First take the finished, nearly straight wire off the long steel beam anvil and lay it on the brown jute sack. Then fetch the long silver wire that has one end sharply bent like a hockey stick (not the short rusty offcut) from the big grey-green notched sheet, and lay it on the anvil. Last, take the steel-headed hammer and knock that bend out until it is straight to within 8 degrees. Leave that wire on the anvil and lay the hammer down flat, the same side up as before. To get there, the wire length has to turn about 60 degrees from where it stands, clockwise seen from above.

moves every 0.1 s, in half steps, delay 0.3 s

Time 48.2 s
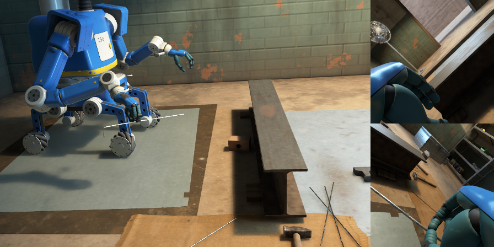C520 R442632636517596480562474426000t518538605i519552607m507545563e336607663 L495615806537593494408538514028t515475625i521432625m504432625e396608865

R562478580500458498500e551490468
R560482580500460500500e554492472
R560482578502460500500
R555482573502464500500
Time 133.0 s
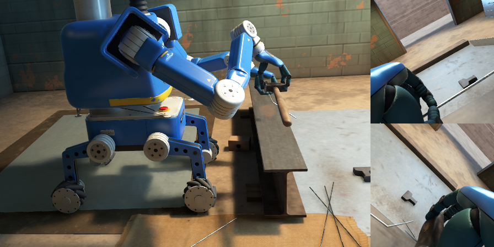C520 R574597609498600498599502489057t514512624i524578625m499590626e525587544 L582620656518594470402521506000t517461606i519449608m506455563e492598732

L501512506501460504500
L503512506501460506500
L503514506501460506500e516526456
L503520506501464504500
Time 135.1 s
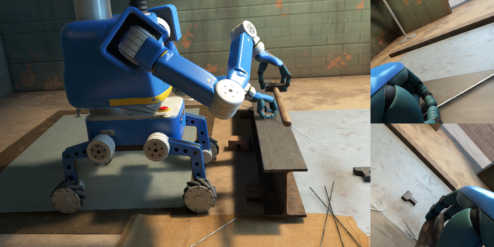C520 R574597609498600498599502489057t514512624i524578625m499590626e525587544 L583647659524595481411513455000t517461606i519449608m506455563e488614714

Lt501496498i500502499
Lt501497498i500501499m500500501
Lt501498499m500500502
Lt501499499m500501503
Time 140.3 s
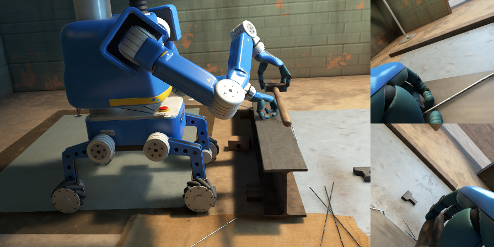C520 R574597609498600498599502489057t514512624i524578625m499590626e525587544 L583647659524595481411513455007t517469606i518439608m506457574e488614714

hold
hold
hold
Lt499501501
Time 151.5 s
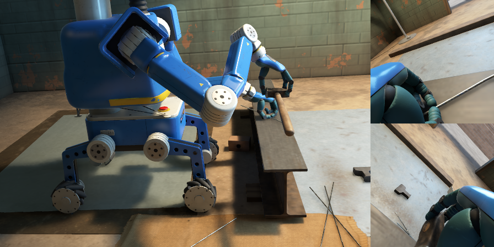C520 R573598594498600499599502489056t514513624i524578625m498590626e518588530 L583647659524595481411513455000t518463606i519447608m507457574e488614714

Lt500498500i500502499m500500497
hold
hold
hold
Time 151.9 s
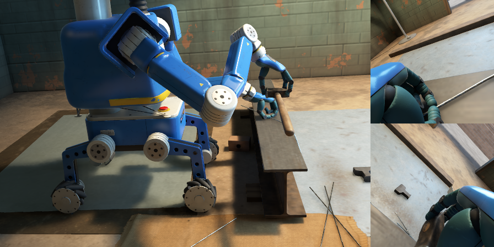C520 R573598594498600499599502489056t514513624i524578625m498590626e518588530 L583647659524595481412514455000t518462605i520449607m507457571e488614714

L500494500
L500482500
L500462500i500503499
L500448502t500497498i500504498m500500499
L500438502t500496498i501505498m500500497
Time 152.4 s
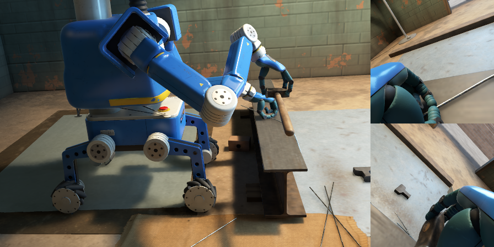C520 R573598594498600499599502489056t514513624i524578625m498590626e518588530 L583647659524595481411513455000t518462605i520448607m507457570e488614714

L500430500t500495498
L500424500m500500497e533486504
L498426500500502500500m500500497e536484505
L498436498500510498500e529482513
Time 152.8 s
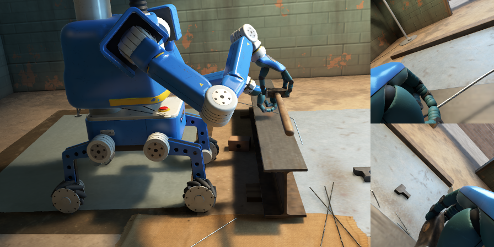C520 R573598594498600499599502489056t514513624i524578625m498590626e518588530 L583638659524595481412513455000t518462606i519449608m507457568e490613715

L497452494500520498500e516482517
L497470493499530496500m500499498e503480528
L496484491499536494500e493478536
L494494489499540494500
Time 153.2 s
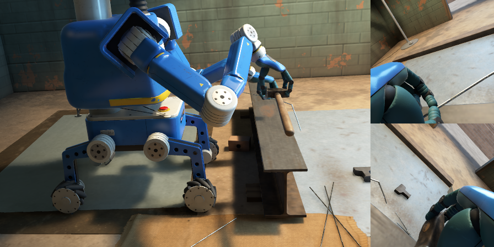C520 R573598594498600499599502489056t514513624i524578625m498590626e518588530 L583624658524595481411514457000t518462606i520449608m507456565e496610716

L494494489499542494500
L494496489499540494500i501506496m500499500
L494496491499536494500
L497498493499530496500i500505497
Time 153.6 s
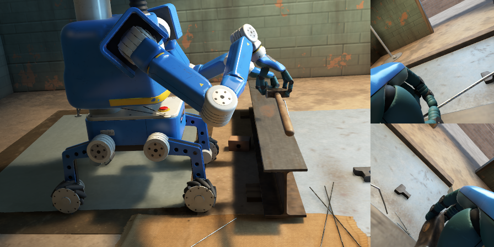C520 R573598594498600499599502489056t514513624i524578625m498590626e518588530 L583620656522594475404517478000t518462606i520449608m507456563e495606723

L497498496497522496500
L500498498498512498500
Lt501495497
hold
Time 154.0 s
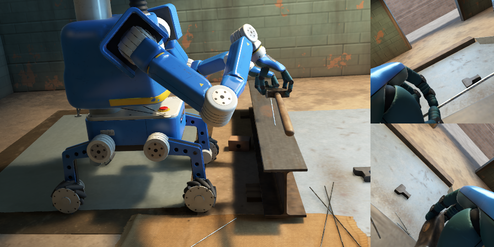C520 R573598594498600499599502489056t514513624i524578625m498590626e518588530 L581619654518594471402520503000t518462606i521449608m507455563e494601729

hold
hold
R500500510496494499500 L498512500496500503500
R501502524495488497500 L500524500493502507500
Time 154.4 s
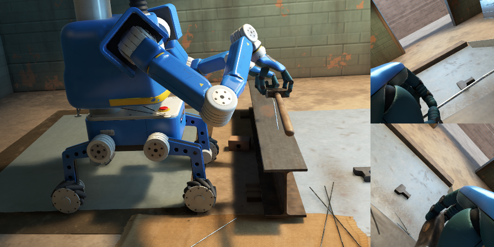C520 R573598594498600499599502489056t514513624i524578625m498590626e518588530 L582619654517593469402520508000t517462606i519449608m507455563e494600731

R500506543493478495500 L500540500490504512500
R501510557493470495500 L502546498487504515500
R502514565491464494500 L502548498486502513500
R503516571490462492500 L502542500490502510500
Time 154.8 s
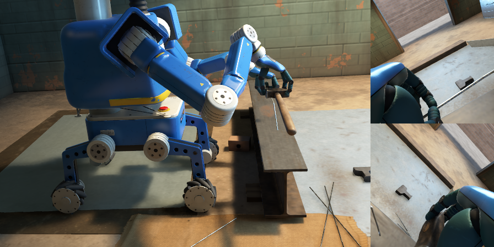C520 R573598596499600498600501492056t514513624i524578625m498590626e519587531 L581621653515593467402518508000t517462606i519449608m507455563e493600730

R502520567492464491500 L500534500495502505500
R501526561493470493500 L498528500
R503538546495480497500 L498518500498500500500
R503546536498490498500
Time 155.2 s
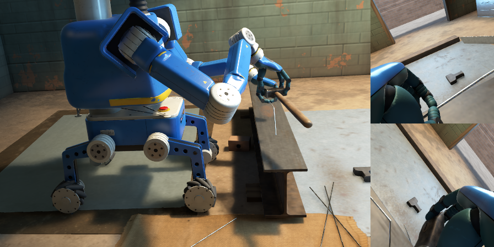C520 R574601607504600493599497514056t514513624i524578625m498590626e521587535 L582629653506591459401511508000t517462606i519449608m507455563e492601730

R501548524500496498500
R499540516
R500524508
hold
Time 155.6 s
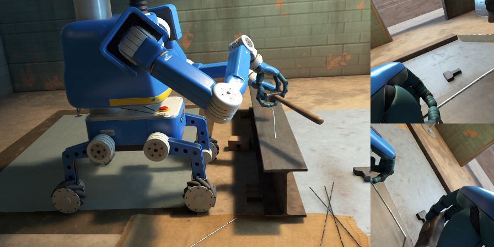C520 R574609617507599491596496529056t514513624i524578625m498590626e522589539 L581633653505591458401510509000t517462606i519449608m507455563e491602729

hold
hold
R498500500
R500504498499500496500
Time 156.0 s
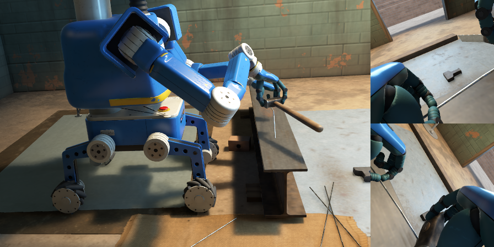C520 R575615619508599492595495530056t514513624i524578625m498590626e520591540 L581633653505591458401510509000t517462606i519449608m507455563e491602729

R499508496
R499508496499500496500
R499508496
R499510496
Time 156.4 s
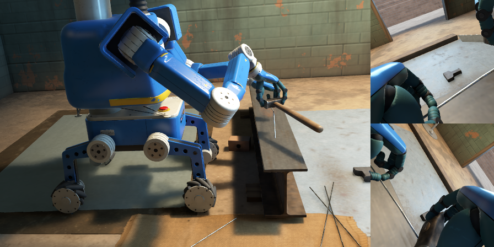C520 R575615619509599492595494530056t514513624i524578625m498590626e520592540 L582633653505591458401510509000t517462606i519449608m507455563e491602729

R499510496e497500493
R500508498e499498494
R500504500e499498496
R500504502e498502500
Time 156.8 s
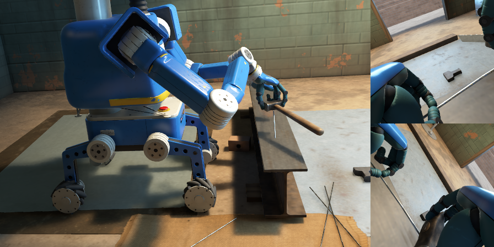C520 R575618618510599492595493530056t514513624i524578625m498590626e518593539 L582633653505591458401510509000t517462606i519449608m507455563e491602729

R500504502e498502500
R498504502e500502498
R498496500
hold
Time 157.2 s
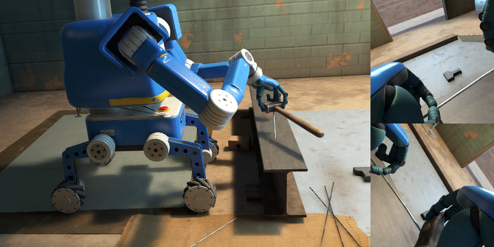C520 R575619618510599492595493530056t514513624i524578625m498590626e518593538 L582633653505591458401510509000t517462606i519449608m507455563e491602729

R500496500
hold
hold
hold
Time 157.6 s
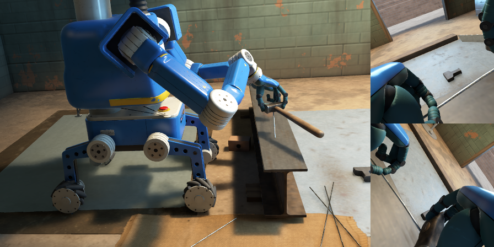C520 R575619618510599492595493530056t514513624i524578625m498590626e518593538 L582633653505591458401510509000t517462606i519449608m507455563e491602729

R498500502 L500502502
R499502504
R499504504 L499504504
R499504504 L499504504
R499506504
R501506504 L500504502t502495498i501505496
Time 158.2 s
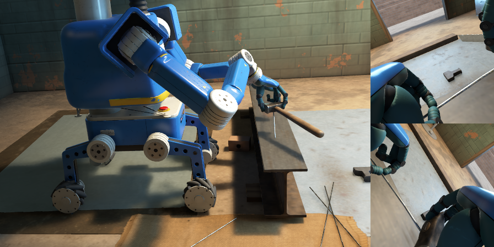C520 R575620618510599492595493530056t514513624i524578625m498590626e518593538 L582633653505591458401510509000t517462606i519449608m507455563e491602729

L500502502
hold
hold
hold
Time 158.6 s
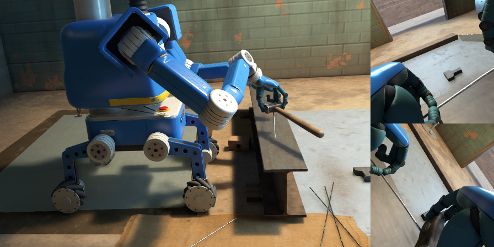C520 R575620619510599492595493530056t514513624i524578625m498590626e518593539 L582634653505591458401510509000t518462606i519449608m507455563e491602730

hold
R498484500 L498498500
R498474500 L498494500502500498500
R498466498 L498490500499498486500
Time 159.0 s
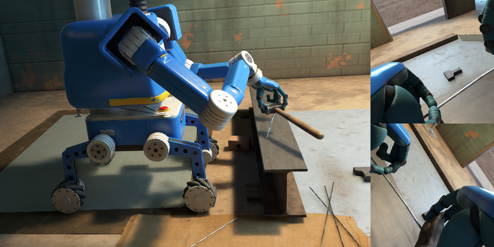C520 R575621619509599492595493530056t514513624i524578625m498590626e518594539 L582634653505591458401510509000t518462606i519449608m507455563e491602730

R497470496 L496490499497496474500
R497484496 L493492497493496465500
R498496498 L493494497493496461500
L494496499494496456500
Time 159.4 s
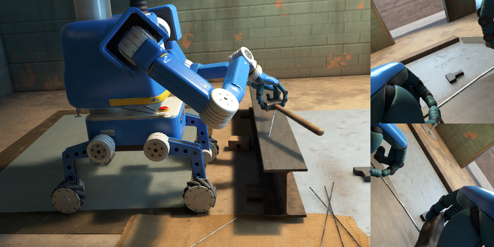C520 R575617618510599492595493530056t514513624i524578625m498590626e519592539 L582632653510590458401515508000t518462606i519449608m507455563e490602730

L493498497495496460500t501494497i502506496
L496502499497496474500t501493496i502507495
L498506500498498488500t501494497i501506496
L500508500t500495498
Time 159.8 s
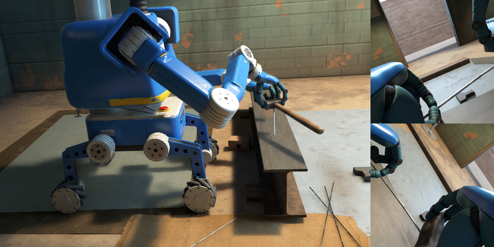C520 R575616618510599492595493530056t514513624i524578625m498590626e519592538 L582631653534583456409540505000t518462606i519449608m507455563e478609726

L500508500t501495497
hold
Lt502495497
hold
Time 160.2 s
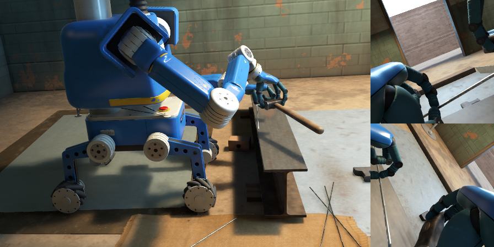C520 R575616618510599492595493530056t514513624i524578625m498590626e519592538 L582632652542579455412548503000t518462607i522449608m507455563e471612722

hold
R500484500 L498488500500498502500
R500470500 L498478500503496504500
R498458502 L500472498505492507500
R498458502 L500480500508488509500
R498464502 L498486500508486511500
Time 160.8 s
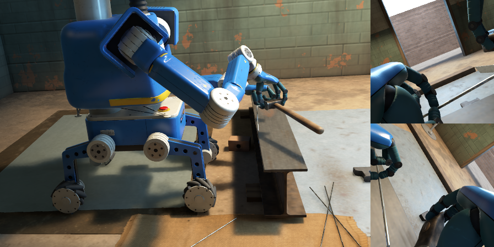C520 R575615618509599492595493530056t514513624i524578625m498590626e519592538 L582631653541579455412547503000t517463606i522449608m507455563e472613722

R500472500 L498492502510484512500
R498484500 L498494500510484512500
L500494500511482514500
L500494500511482514500
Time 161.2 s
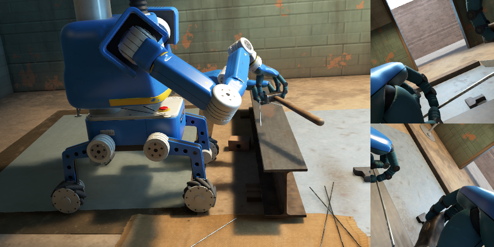C520 R575608618510599492595493530056t514513624i524578625m498590626e521589539 L582627653539584462409542499000t517463606i522449608m507455563e473614719

L500496500511484514500t503494497
L498500500511484514500t502494497
L500504498510484512500
L500506498510484512500i499505497
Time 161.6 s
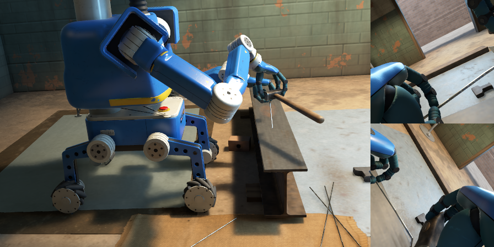C520 R574607618510599492595493530056t514513624i524578625m498590626e522588539 L581626653535589472406534491000t518463606i522450608m507455563e477617713

L502510498510484512500
L502508500508488511500
L500508500505492507500
hold
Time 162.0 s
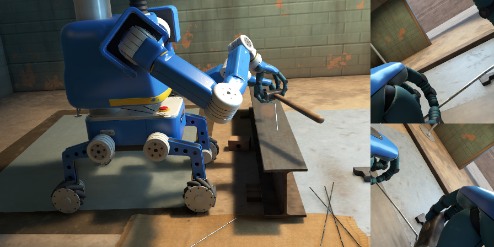C520 R575607618510599492595493530056t514513624i524578625m498590626e522588539 L581627653530594482405527483000t518463606i522450608m507455563e482619707

hold
L500500500502500500500
hold
hold
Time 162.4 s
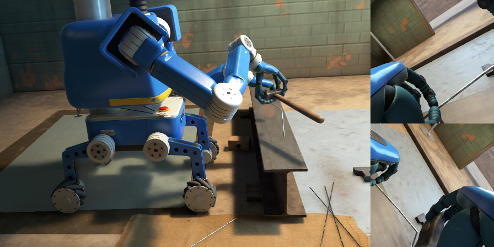C520 R575607618510599492595493530056t514513624i524578625m498590626e522588539 L581628653525596488405522478000t518463606i521449608m507455563e485620704

L498502502498502498500
hold
R500498502 L500502502497506496500
R500500502 L502500500497510494500
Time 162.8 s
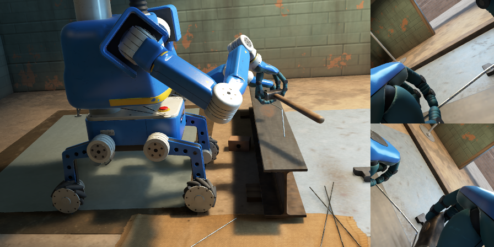C520 R575607618510599492595493530056t514513624i524578625m498590626e522588539 L581628653525596489405522478000t518463606i521449608m507455563e486620704

R500502502 L502502502495512495500
R500502500 L502500502495512493500
R500504500 L502502502495512493500
R500504500 L502502502495512493500
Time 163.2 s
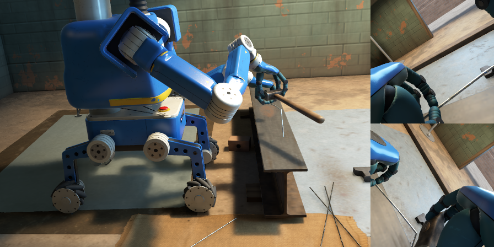C520 R575607618510599492595493530056t514513624i524578625m498590626e522589540 L582629653527595486405524482000t518463606i521449608m507455563e484619705

R500506502 L503502504495512495500
R502508502 L503502504495512493500
R502508502 L502502502497512493500
R502510502 L502504502497510494500
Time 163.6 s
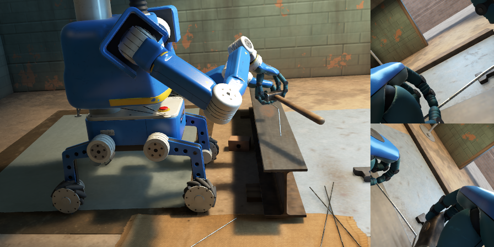C520 R575608618510599492595493530056t514513624i524578625m498590626e522589539 L582629653529594481405527488000t518463606i521449608m507455563e482618709

R502510502 L502506502497506496500
R502512502 L500510502498504498500
R502512502 L500514500
R502512502 L500516500
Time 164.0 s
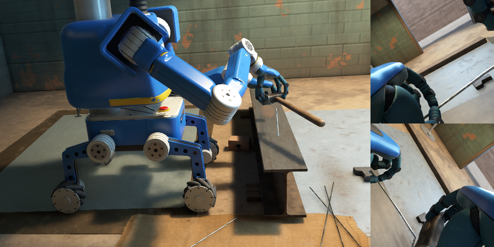C520 R576610618510599492595493530056t514513624i524578625m498590626e521590539 L583629653531592476405531495000t518463606i521449608m507455563e481617713

R500508502 L500512500
hold
hold
hold
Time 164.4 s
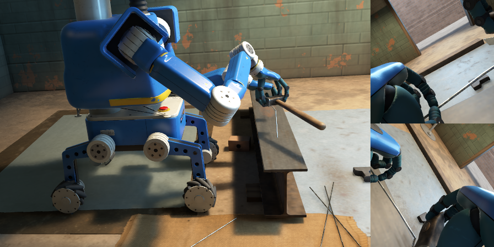C520 R576613618510599492595493530056t514513624i524578625m498590626e520591540 L583631653531591475405532497000t518463606i521449608m507455563e480616713

R500508500
R502520498
R502524498
R500518500
R500510502
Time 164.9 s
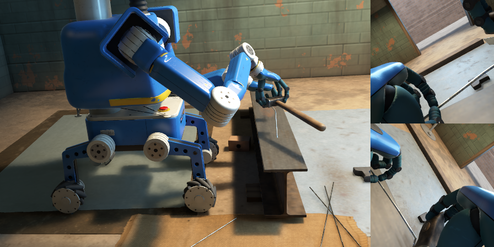C520 R576614618510599492595493530056t514513624i524578625m498590626e520591540 L583632653531591475405532497000t518463606i521449608m507455563e479617713

R498508500
R500504500
R498502502
R500502502
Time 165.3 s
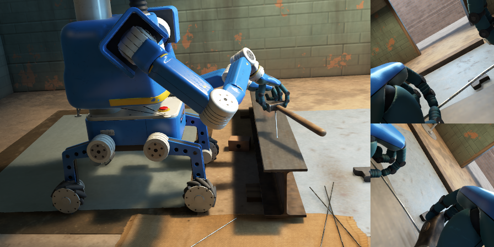C520 R577619618510599492595493530056t514513624i524578625m498590626e518593539 L583632653531591475405532497000t518463606i521449608m507455563e479617713

R498504502
hold
Lt502492496i500506496
Lt502491495i500507495
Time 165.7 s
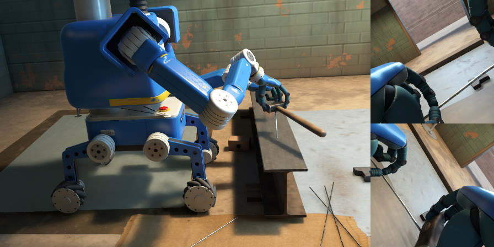C520 R577619618510599492595493530056t514513624i524578625m498590626e518593539 L583632653531591475405532496000t518463606i521449608m507455563e479617713

Lt502490494i500508494
Lt502489493i500509493
R500502502 L498500500t503488493i501510493
R500504502 L498502502
Lt502494497i501505497
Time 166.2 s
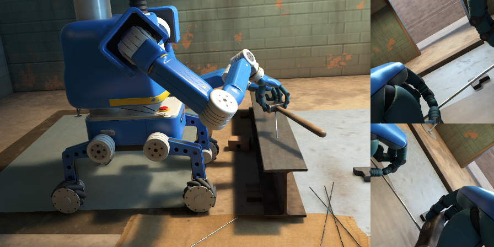C520 R577619618510599492595493530056t514513624i524578625m498590626e518593539 L583632653531591475405532497000t518462606i520449608m507455563e479617713

R498504502 L500502502t499500500i499500500
R498504502 Lt499502500i499498500
Lt500505500i499495500
Lt500510500i499487500m500501503
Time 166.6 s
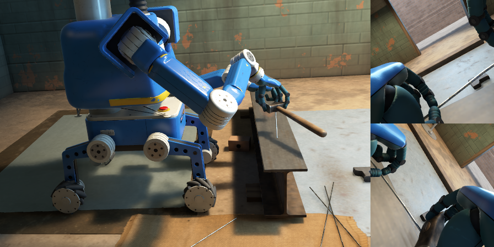C520 R577620618510599492595493530056t513513624i524578625m498590626e518593539 L583633653532591475405532497000t518462606i520449608m507455563e479617713

Lt500507501i499489500m500501506
Lt500502500
Lm500500506
Lm500500505
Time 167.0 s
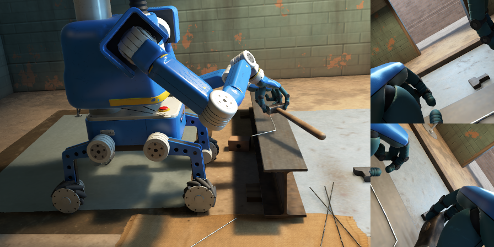C520 R577621619509599492595493530056t514513624i524578625m498590626e518594540 L583633653532591475405532497007t518469607i519440608m507455565e479617713

Lm500501505
hold
hold
hold
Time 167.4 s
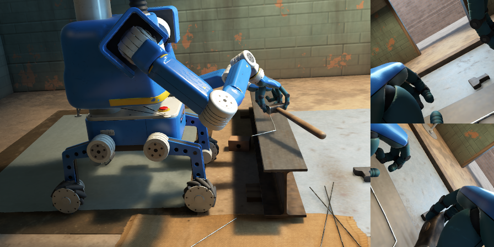C520 R577621619509599492595493530056t514513624i524578625m498590626e518594540 L583633653532591475405532497008t518469607i518436608m507456572e479617713

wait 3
R497492484498504498500 Lt500499499i500502499
R495484462498508498500e490492471 Lt500496498i500504498m500500498
R491474432499512496500e480490449 Lt500499499i500502499m499500500
R486470413499516496500e471490434 Lt500497499i500503499m500500499
R478478396498520498500e458496427 L498508502505502503500t500501501i500499501m500500501
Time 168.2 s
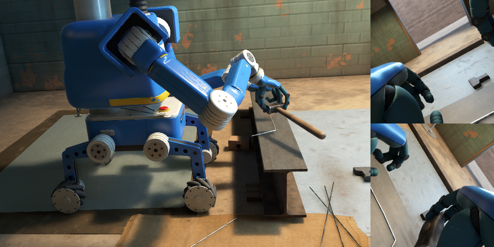C520 R576620617510599492596493528056t514513624i524578625m498590626e518594539 L583633653531591475405532497007t518469606i518437608m507457574e479617713

R473488387498524498500e447496425 L499512504509502506500
R466500384498524498500e434498421 L501522508518504511500
R462508387497524496500e429496424 L502530510523506514500
R462512387497524496500e421494427 L500538512526508518500
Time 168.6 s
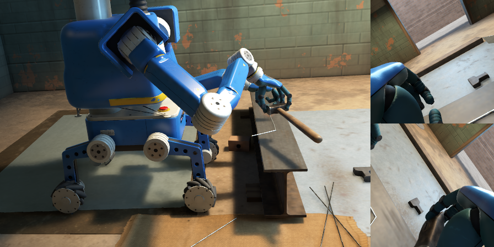C520 R574616599510599491598492517056t514513624i524578625m498590626e512592528 L583633654530592476405530498004t518467606i518439607m506457573e479616714

R462514387497526496500e418488430 L500536512526508518500
R462514387498524498500 L500530510521506514500
R462514387498524498500 L501520508516504509500
R462512387498524498500
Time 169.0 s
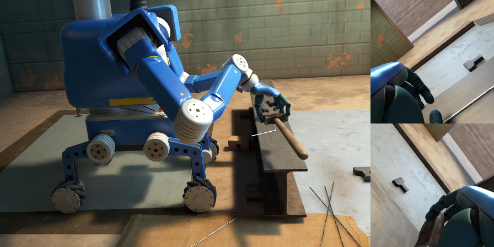C520 R567617577511599490599490501056t514513624i524578625m498590626e498592512 L583639656520597489402521505005t518468606i518438608m506457574e485614715

R462512387497524496500 L500504502502502502500
R463512389497524496500e413456451
R463514389496524499500e417450457 L498502502500500500500e507496505
R462514387496524499500e420444462
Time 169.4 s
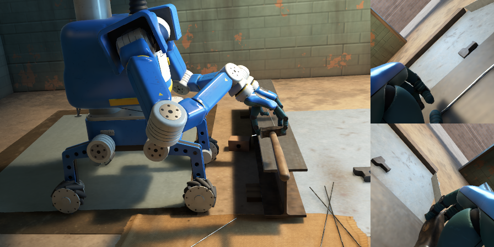C520 R560621554510599488598488485056t514513624i524578625m498590626e481587500 L583643658514599498402514510005t518468606i518438608m506457574e489613715

R460512385498524498500e421442470
R463512391497524496500e428444477
R467510400498522498500e442448483 L500500500
R473506422498518498500e457460490 L500500500
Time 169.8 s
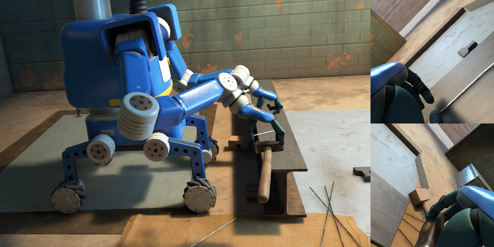C520 R553624532509599486594487470056t514513624i524578625m498590626e464578491 L583643658514599498402514510005t518468606i518438608m506457574e490612716

R481504444498512498500e473474495
R490500471e487488498
R496498489496504501500e498498498
hold
